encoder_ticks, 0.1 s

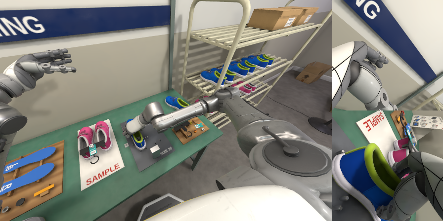R joints 57 46 -81 122 40 -40 -8, 545 4 57, 44 8 -90, -16 99 1, 47, tips 13 19 134, 25 81 135, 7 83 135, -11 82 131. L joints 34 42 -10 134 41 -54 110, 617 138 472, 26 -96 -7, -96 -25 -7, 104, tips 9 10 133, 25 -112 135, 7 -113 135, -11 -113 131. Torso joints 724. Base. Camera 131 -30 624, 65 -26 -72, -38 -93 0
2699,2573,1126,3433,2507,1593,1958,47,13,19,134,25,81,135,7,83,135,-11,82,131,2437,2521,1938,3576,2511,1437,3295,104,9,10,133,25,-112,135,7,-113,135,-11,-113,131,724,0,0,2048

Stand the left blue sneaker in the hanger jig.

2694,2572,1125,3431,2500,1595,1957,32,12,52,125,23,62,131,6,74,133,-11,76,130,2437,2521,1939,3576,2511,1438,3295,104,9,10,133,25,-112,135,7,-113,135,-11,-113,131,724,0,0,2048
